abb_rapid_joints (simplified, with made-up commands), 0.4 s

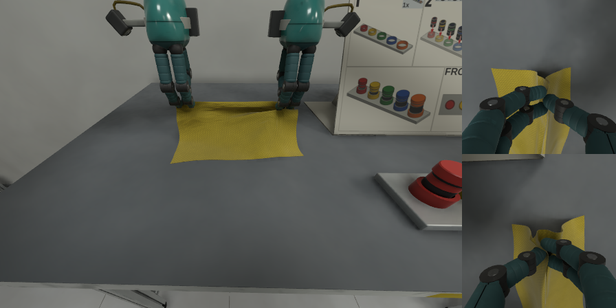R joints 89 47 -66 95 83 -92 -114, 499 -105 76, -1 0 -100, -100 -1 1, 0, tips 0 0 144, 12 10 147, -12 16 144. L joints 90 46 -67 97 -97 92 70, 485 90 78, -2 0 -100, 100 0 -2, 0, tips 0 14 143, 12 1 143, -12 4 144. Torso joints 445. Base. Head 0 40. Camera 190 0 195, 77 0 -64, 0 -100 0
T_ROB_R: MoveAbsJ [88.8,46.7,-65.6,94.9,82.7,-91.5,-114.2], v10, fine, tool0;
T_ROB_R: g_MoveTo 0.0;
T_ROB_R: Set_thumb [0.0,-0.3,144.1];
T_ROB_R: Set_index [11.5,10.0,146.8];
T_ROB_R: Set_middle [-11.5,16.5,144.5];
T_ROB_L: MoveAbsJ [89.7,45.7,-66.5,97.0,-96.5,91.6,69.7], v10, fine, tool0;
T_ROB_L: g_MoveTo 0.0;
T_ROB_L: Set_thumb [0.0,13.9,142.8];
T_ROB_L: Set_index [11.5,0.7,142.9];
T_ROB_L: Set_middle [-11.5,4.2,144.2];
Set_torso [445.3];
Set_base [0.0,0.0,0.0];
Set_head [0.1,40.1];

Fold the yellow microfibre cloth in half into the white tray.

T_ROB_R: MoveAbsJ [90.2,48.0,-64.5,97.5,83.4,-92.8,-112.5], v60, fine, tool0;
T_ROB_R: Set_thumb [0.0,11.5,137.7];
T_ROB_R: Set_index [11.5,-2.8,141.2];
T_ROB_R: Set_middle [-11.5,12.8,143.3];
T_ROB_L: MoveAbsJ [91.1,47.1,-65.4,99.6,-95.7,92.9,71.3], v60, fine, tool0;
T_ROB_L: Set_thumb [0.0,7.6,139.5];
T_ROB_L: Set_index [11.5,3.3,141.5];
T_ROB_L: Set_middle [-11.5,10.9,140.5];
Set_base [0.0,-0.1,0.0];
